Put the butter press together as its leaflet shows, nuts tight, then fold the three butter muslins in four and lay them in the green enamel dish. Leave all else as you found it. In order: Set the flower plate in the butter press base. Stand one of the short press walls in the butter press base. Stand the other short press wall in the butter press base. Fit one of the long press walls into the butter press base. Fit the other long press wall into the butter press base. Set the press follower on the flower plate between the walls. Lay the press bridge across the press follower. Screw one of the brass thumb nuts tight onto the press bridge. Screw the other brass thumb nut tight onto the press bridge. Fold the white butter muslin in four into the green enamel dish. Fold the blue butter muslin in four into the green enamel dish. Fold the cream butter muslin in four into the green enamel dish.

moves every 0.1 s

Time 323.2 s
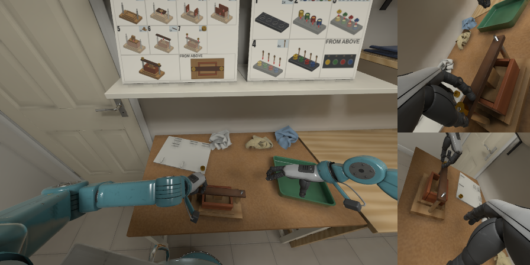C543 R581622308500600500418500558096t515488623i521606624m504606625e631557233 L498635307500600500444500417006t498468624i531439625m507456570e410594284 E511543

Lt514509500i487492500
Lt514506500i487495500
Lt509499499i492501499
Lt504491498i497509498
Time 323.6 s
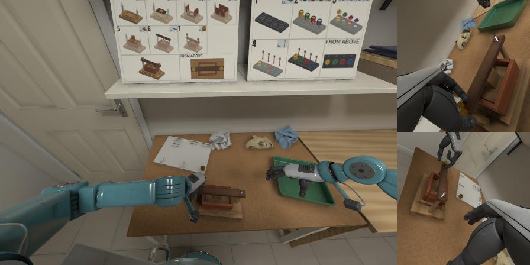C543 R581622308500600500418500558096t515488623i521606624m504606625e631557233 L498635307500600500444500417017t514476624i516432625m507456570e410594284 E511543

Lt502486497i500514497
Lt498487498i501513498
Li502510498
Li502505499
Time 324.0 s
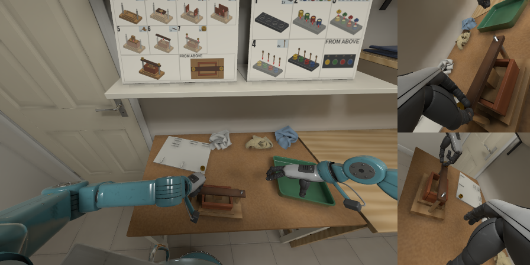C543 R581622308500600500418500558096t515488623i521606624m504606625e631557233 L498635307500600500444500417000t513462622i517446623m507456570e410594284 E511543

Lt497498499i503502499
Lt496497500i503501500
Lt496497500i504502500
Lt497496500i504502500
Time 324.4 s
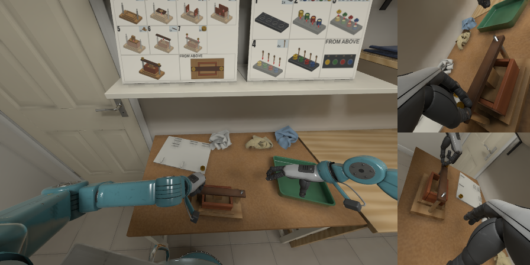C543 R581622308500600500418500558096t515488623i521606624m504606625e631557233 L498635307500600500444500417000t510459622i521448622m507456570e410594284 E511543

Lt497495500i503503500
Lt497495500i502503500
Lt491507502i506492503
Lt489510501i507489503
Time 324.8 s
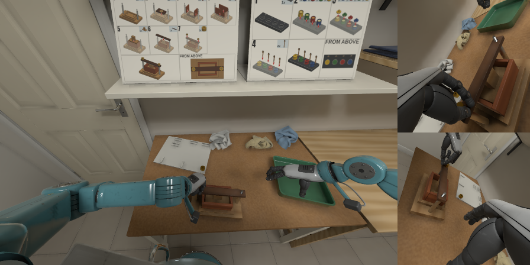C543 R581622308500600500418500558096t515488623i521606624m504606625e631557234 L498634307500600500444500417000t508459624i525450623m507456570e410594284 E511543

Lt488510500i507489502
Lt496507500i502493501
Lt504508500i495492500
Lt512509500i488492500
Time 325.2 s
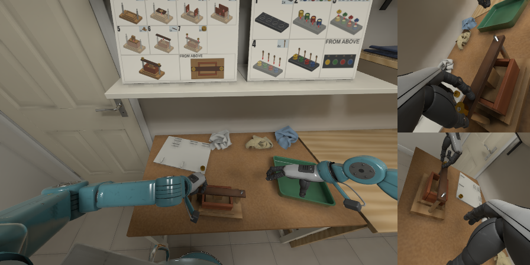C543 R581622308500600500418500558096t515488623i521606624m504606625e631557233 L498635307500600500444500417008t499470624i529437625m507456570e410594284 E511543

Lt515507500i486494500
Lt511502500i490499500
Lt506494499i495506499
Lt503487498i500513498
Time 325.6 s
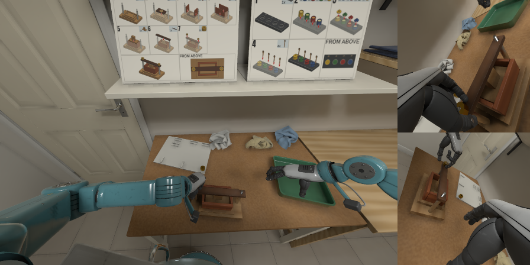C543 R581622308500600500418500558096t515488623i521606624m504606625e631557233 L498635307500600500444500417015t514474624i516433625m507456570e410594284 E511543

Lt502486497i501514497
L500501500t498490498i502511497
Li502507498
Lt496497499i502503499
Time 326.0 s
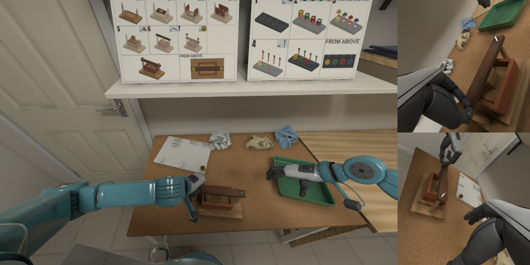C543 R581622308500600500418500558096t515488623i521606624m504606625e631557233 L498635307500600500444500417000t513461622i517447622m507456570e410594284 E511543

Lt496498500i503502500
Lt496497500i503502500
Lt497496500i504502500
Lt496495500i503503500
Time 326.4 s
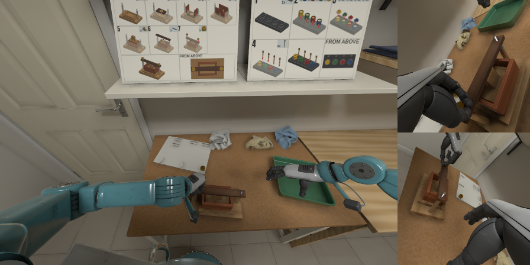C543 R581622308500600500418500558096t515488623i521606624m504606625e631557233 L498635307500600500444500417000t510459622i521449622m507456570e410594284 E511543

Li503503500
Lt497495500
Lt490508501i507490503
Lt488511501i508488503
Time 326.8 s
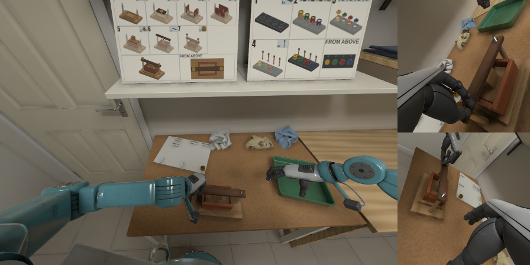C543 R581622308500600500418500558096t515488623i521606624m504606625e631557234 L498635307500600500444500417000t508459624i525450623m507456570e410594284 E511543

Lt490511500i506488502
Lt500509500i499491501
Lt509509500i491491500
Lt514508500i486492500
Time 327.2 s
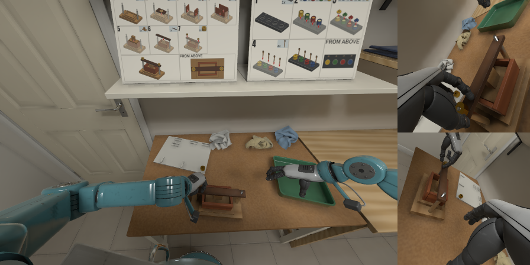C543 R581622308500600500418500558096t515488623i521606624m504606625e631557233 L498635307500600500444500417011t502472624i527436625m507456570e410594284 E511543

Lt513504500i488496500
Lt508498499i493503499
Lt504490498i498510498
Lt502486497i501514497
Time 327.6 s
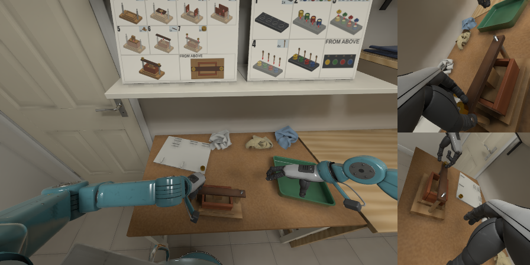C543 R581622308500600500418500558096t515488623i521606624m504606625e631557233 L498635307500600500444500417011t515472623i516436624m507456570e410594284 E511543

Lt498488498i502512498
Li502509498
Lt496496500i502504499
Lt497498500i503502499
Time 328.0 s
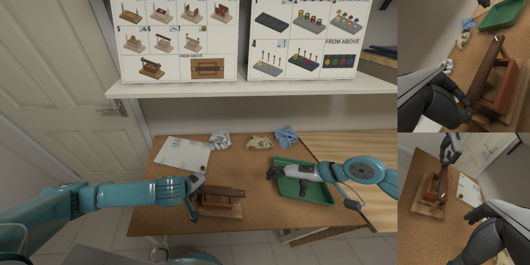C543 R581622308500600500418500558096t515488623i521606624m504606625e631557233 L498635307500600500444500417000t513461622i518447622m507456570e410594284 E511543

Lt496497500i503502500
Lt497496500i504502500
Lt496496500i503503500
Lt497495500i503503500
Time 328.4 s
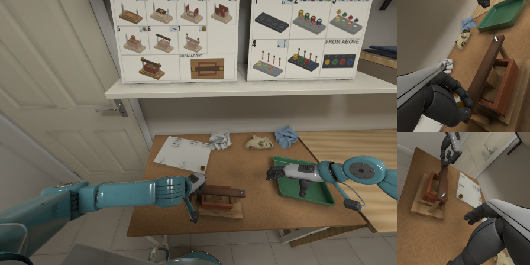C543 R581622308500600500418500558096t515488623i521606624m504606625e631557233 L498635307500600500444500417000t510459622i522450622m507456570e410594284 E511543

Lt497495500i502503500
Lt491507501i506491503
Lt489510501i508488503
Lt489510500
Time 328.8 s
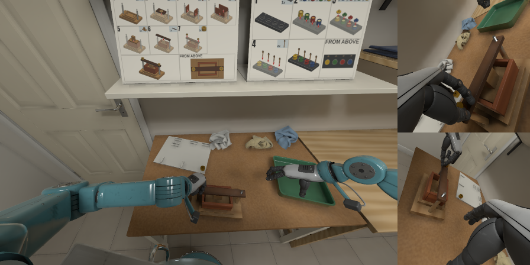C543 R581622308500600500418500558096t515488623i521606624m504606625e631557233 L498635307500600500444500417000t503463624i528444624m507456570e410594284 E511543

Lt496508500i501492501
Lt506509500i494491500
Lt513509500i488491500
Lt514507500i486494500
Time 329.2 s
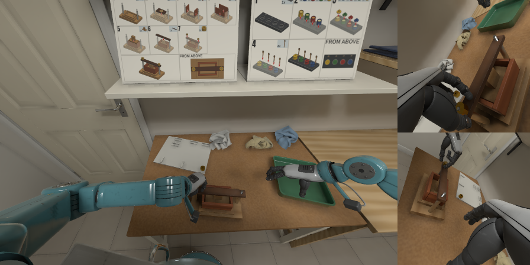C543 R581622308500600500418500558096t515488623i521606624m504606625e631557233 L498635307500600500444500417014t505473624i525433625m507456570e410594284 E511543

Lt510501500i491500500
Lt505493499i496508499
Lt503486498i500514498
Lt499486497i502514497
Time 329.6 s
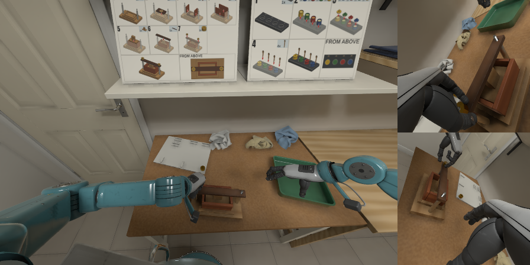C543 R581622308500600500418500558096t515488623i521606624m504606625e631557233 L498635307500600500444500417008t515470624i516438625m507456570e410594284 E511543

hold
Lt497495498i502505498
Lt497498499i502502499
Lt497498500i503501500
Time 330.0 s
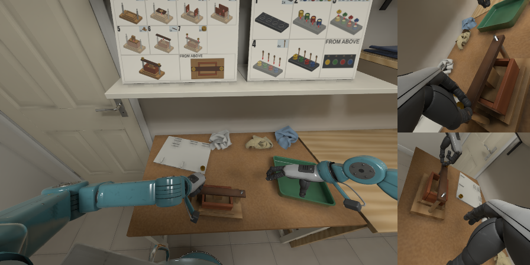C543 R581622308500600500418500558096t515488623i521606624m504606625e631557233 L498635307500600500444500417000t512460621i519448622m507456570e410594284 E511543

Lt496497501i503502500
Lt496496501i503502500
Lt496495500i503503500
Lt497495500i503503500
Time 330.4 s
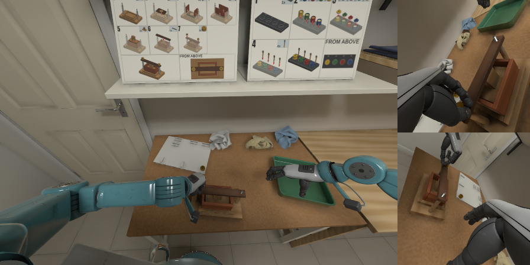C543 R581622308500600500418500558096t515488623i521606624m504606625e631557233 L498635307500600500444500417000t509458623i523450622m507456570e410594284 E511543

Lt491507501i506492503
Lt490509501i507490503
Lt488510501i507490503
Lt495507500i504493501
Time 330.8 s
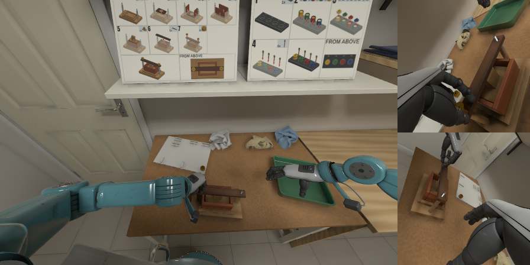C543 R581622308500600500418500558096t515488623i521606624m504606625e631557233 L498635307500600500444500417002t500466624i530442625m507456570e410594284 E511543

Lt503507500i497492500
Lt511508500i490491500
Lt515508500i486493500
Lt512504499i488497500
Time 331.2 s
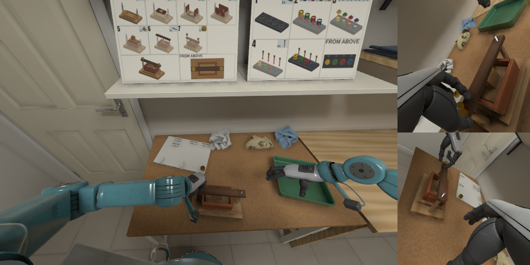C543 R581622308500600500418500558096t515488623i521606624m504606625e631557233 L498635307500600500444500417015t508475625i522433625m507456570e410594284 E511543

Lt507496499i494504499
Lt503488498i499511498
Lt502485497i501514497
Lt498489498i501512498
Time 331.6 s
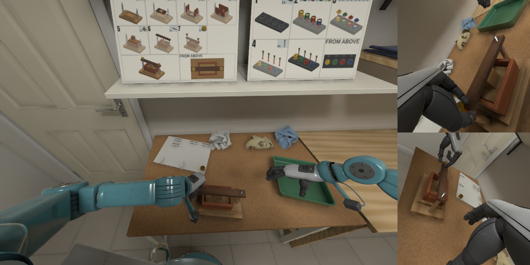C543 R581622308500600500418500558096t515488623i521606624m504606625e631557233 L498635307500600500444500417003t515466623i516440624m507456570e410594284 E511543

Li501507498
hold
hold
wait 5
Lt503502500i500498501
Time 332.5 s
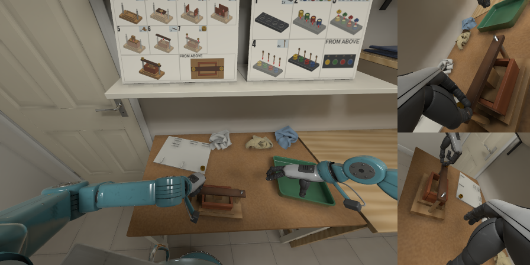C543 R581622308500600500418500558096t515488623i521606624m504606625e631557233 L498635307500600500444500417000t513461622i517447622m507456570e410594284 E511543

Lt501509502i499491503
Lt501516502i499485503
Li499486502
Lt500509501
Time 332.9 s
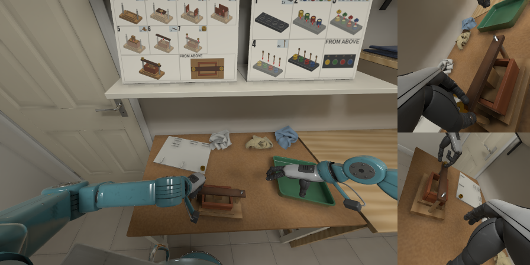C543 R581622308500600500418500558096t515488623i521606624m504606625e631557233 L498635307500600500444500417013t514474624i516435625m507456570e410594284 E511543

Li499496500
Lt501501500
Lt500499500i500501500
Lt500499500i500500501m500500501
Lt501500501i500499501m499500504
hold
